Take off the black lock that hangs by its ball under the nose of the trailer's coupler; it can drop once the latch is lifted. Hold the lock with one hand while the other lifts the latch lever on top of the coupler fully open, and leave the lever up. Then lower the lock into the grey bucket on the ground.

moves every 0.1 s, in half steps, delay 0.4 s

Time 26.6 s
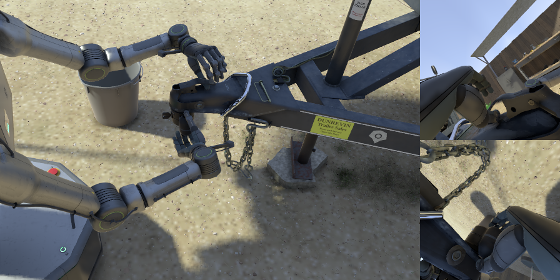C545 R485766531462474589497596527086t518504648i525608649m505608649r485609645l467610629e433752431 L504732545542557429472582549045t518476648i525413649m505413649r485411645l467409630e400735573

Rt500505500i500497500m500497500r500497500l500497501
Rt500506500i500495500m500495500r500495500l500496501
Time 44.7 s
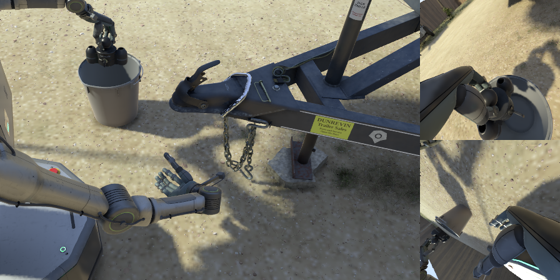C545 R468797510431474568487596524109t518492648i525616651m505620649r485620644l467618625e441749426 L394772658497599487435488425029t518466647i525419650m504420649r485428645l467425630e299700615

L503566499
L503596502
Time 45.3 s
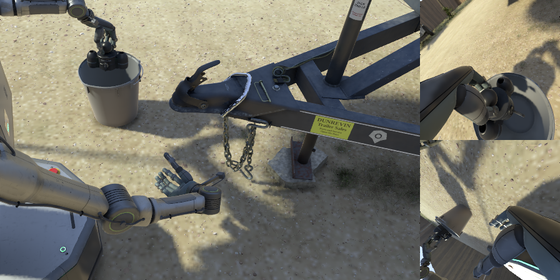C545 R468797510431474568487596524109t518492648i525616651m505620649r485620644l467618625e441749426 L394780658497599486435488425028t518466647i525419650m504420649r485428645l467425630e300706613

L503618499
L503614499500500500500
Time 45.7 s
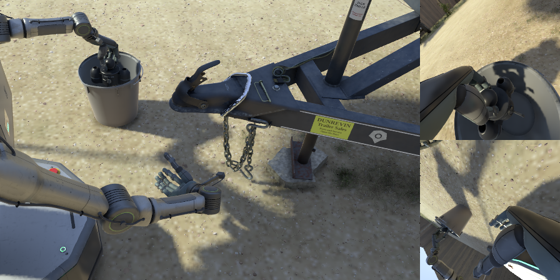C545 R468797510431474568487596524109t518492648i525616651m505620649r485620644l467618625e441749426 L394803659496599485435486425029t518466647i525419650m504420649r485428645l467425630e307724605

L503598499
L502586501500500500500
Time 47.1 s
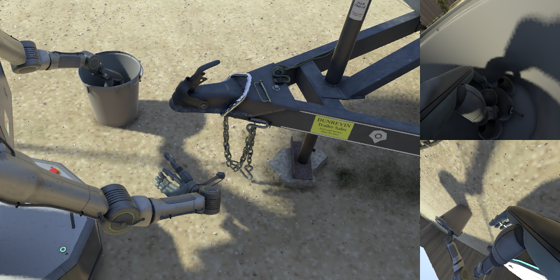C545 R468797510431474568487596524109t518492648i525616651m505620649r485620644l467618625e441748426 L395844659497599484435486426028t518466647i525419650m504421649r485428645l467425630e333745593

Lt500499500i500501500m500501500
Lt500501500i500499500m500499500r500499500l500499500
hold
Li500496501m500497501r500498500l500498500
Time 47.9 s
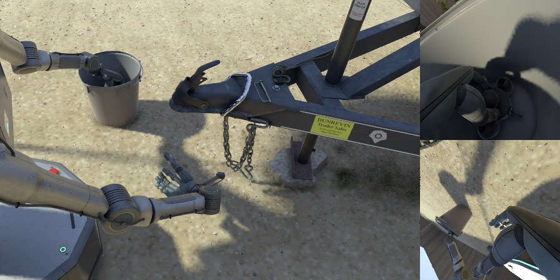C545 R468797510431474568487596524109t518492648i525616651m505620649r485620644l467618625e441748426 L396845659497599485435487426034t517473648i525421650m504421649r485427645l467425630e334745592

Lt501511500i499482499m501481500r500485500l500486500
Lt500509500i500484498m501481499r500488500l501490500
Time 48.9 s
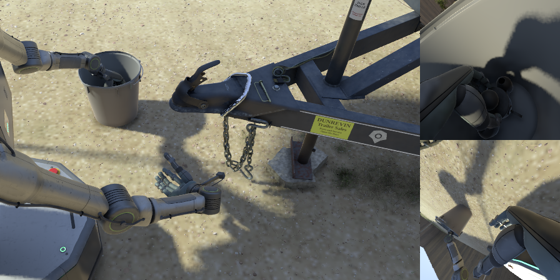C545 R468797510431474568487596524109t518492648i525616651m505620649r485620644l467618625e441748426 L396845659496599484435486426072t518484648i524396648m505392648r485404645l467402630e334745592

L498494496i500503500m500506499
L500492500i500499500m500501500
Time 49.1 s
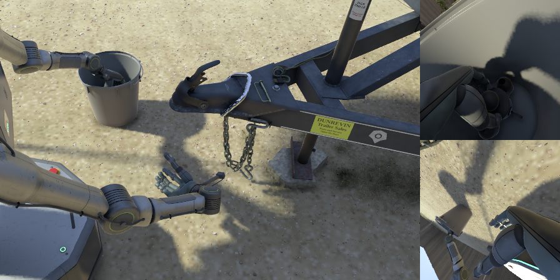C545 R468797510431474568487596524109t518492648i525616651m505620649r485620644l467618625e441748426 L396845660496599484435486426067t518484648i525402649m505397649r485404645l467402630e335745593

L500490500i500497500
L500484500m500498500
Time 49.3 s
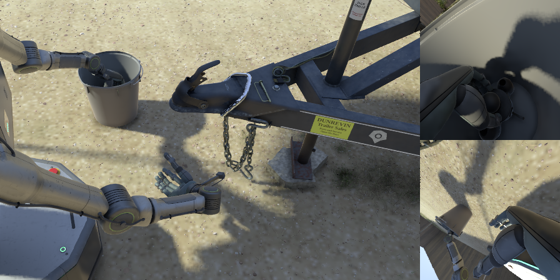C545 R468797510431474568487596524109t518492648i525616651m505620649r485620644l467618625e441748426 L395845659496599484435485426061t518484648i525407649m504403649r485404645l467402630e334745593

L499474497i500498500
L498460499
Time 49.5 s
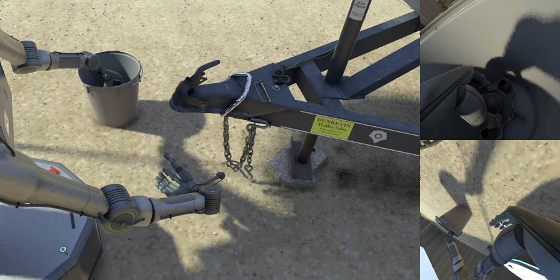C545 R468797510431474568487596524109t518492648i525616651m505620649r485620644l467618625e441748426 L395845659496599484435485426060t518485648i525408649m505406649r485404645l467402630e334745592

L500446500
L500428500t500498500
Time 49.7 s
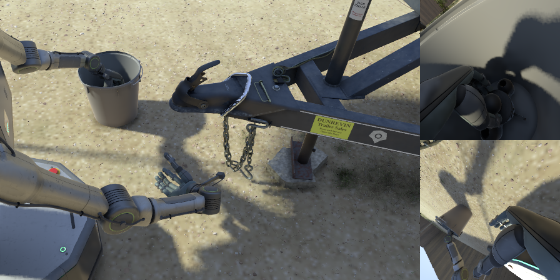C545 R468797510431474568487596524109t518492648i525616651m505620649r485620644l467618625e441748426 L395845659496599484435485426061t518485648i525406649m505405649r485404645l467402630e333745593

L499410497
L499392495501500498500t499500500
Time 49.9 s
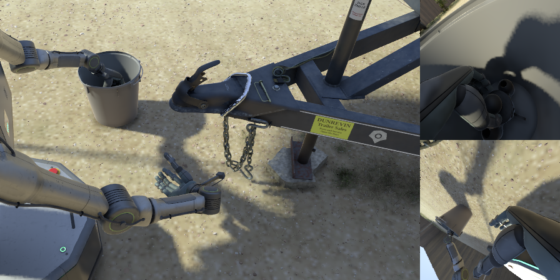C545 R468797510431474568487596524109t518492648i525616651m505620649r485620644l467618625e441748426 L395843659496599484435485426063t518485648i525405649m505404649r485404645l467402630e332745593

L499380495
L498370492
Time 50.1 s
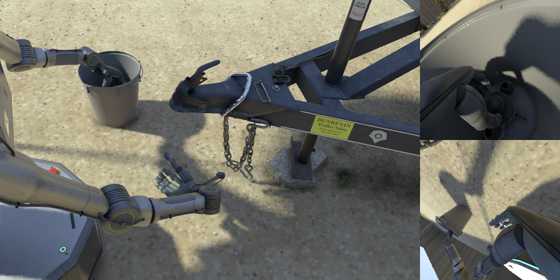C545 R468797510431474568487596524109t518492648i525616651m505620649r485620644l467618625e441748426 L395838659496599484435485426062t518485648i525405649m505404649r485404645l467402630e329744593

L498366492500500500500
L497364489500500500500
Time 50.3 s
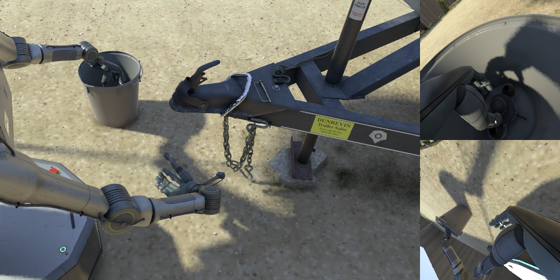C545 R468797510431474568487596524109t518492648i525616651m505620649r485620644l467618625e441748426 L395831659496599484435485425061t518484648i525405649m505404649r485404645l467402630e324742595

L497364489
L499378490500500500500
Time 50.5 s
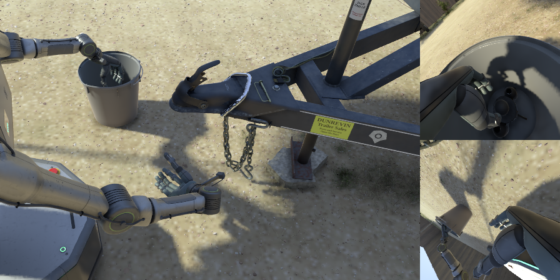C545 R468797510431474568487596524109t518492648i525616651m505620649r485620644l467618625e441748426 L395822659496599485435486425061t517484648i525405649m505404649r485404645l467402630e318739597

L500400493
L499430495500500500500
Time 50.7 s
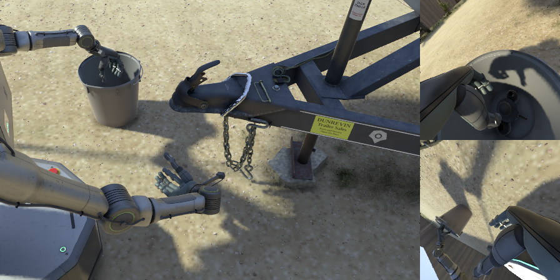C545 R468797510431474568487596524109t518492648i525616651m505620649r485620644l467618625e441748426 L395811658496599486435487425062t517484648i525405649m505404649r485404645l467402630e312734600

hold
L499480497
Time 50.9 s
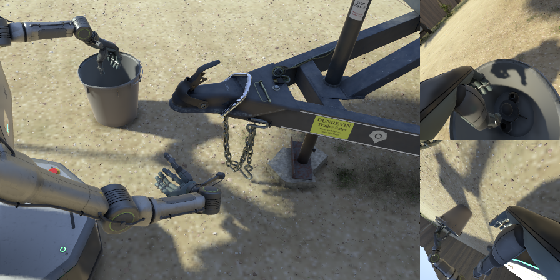C545 R468797510431474568487596524109t518492648i525616651m505620649r485620644l467618625e441748426 L395800658496599486435487425062t517484648i525405649m505404649r485404645l467402630e307727603

hold
hold
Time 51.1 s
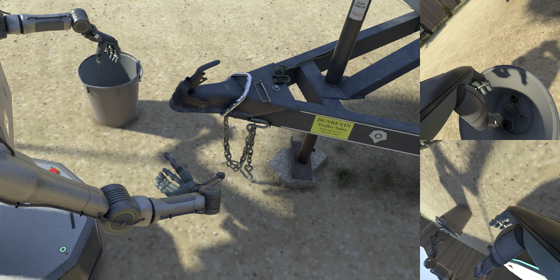C545 R468797510431474568487596524109t518492648i525616651m505620649r485620644l467618625e441748426 L395793657496599486435487425062t517484648i525405649m505404649r485404645l467402630e305721606

hold
hold
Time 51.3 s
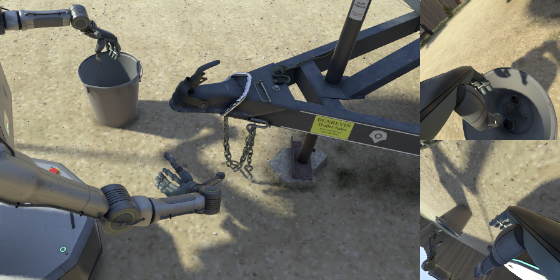C545 R468797510431474568487596524109t518492648i525616651m505620649r485620644l467618625e441748426 L395790657497599487435488425062t517484648i525405649m505404649r485404645l467402630e303718608

hold
hold
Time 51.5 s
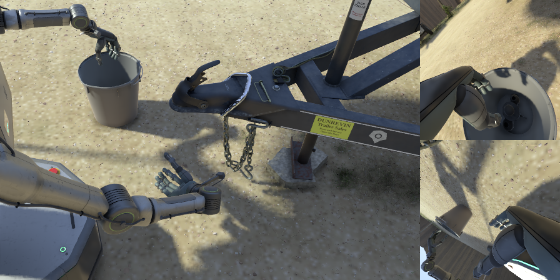C545 R468797510431474568487596524109t518492648i525616651m505620649r485620644l467618625e441748426 L395789657497599486435487425062t517484648i525405649m505404649r485404645l467402630e303718608

hold
hold
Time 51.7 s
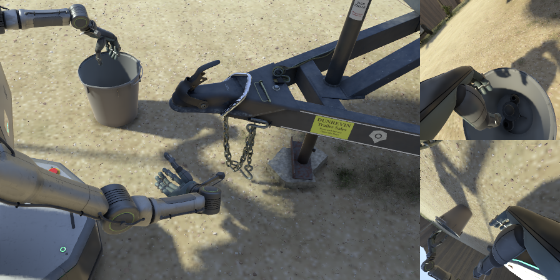C545 R468797510431474568487596524109t518492648i525616651m505620649r485620644l467618625e441748426 L395789657496599486435487425062t517484648i525405649m505404649r485404645l467402630e303717608

hold
hold
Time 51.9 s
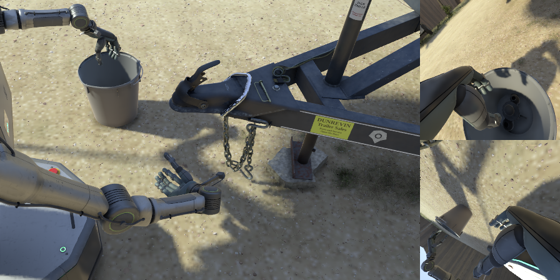C545 R468797510431474568487596524109t518492648i525616651m505620649r485620644l467618625e441748426 L395789657496599486435487425062t517484648i525405649m505404649r485404645l467402630e303717608

hold
hold
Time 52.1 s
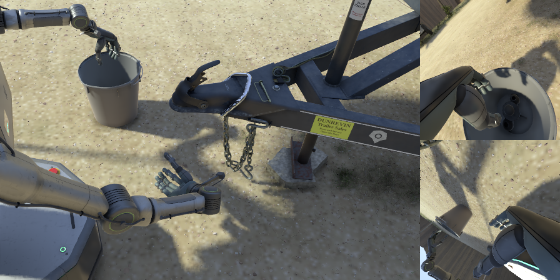C545 R468797510431474568487596524109t518492648i525616651m505620649r485620644l467618625e441748426 L395789657496599486435487425062t517484648i525405649m505404649r485404645l467402630e303717608

done
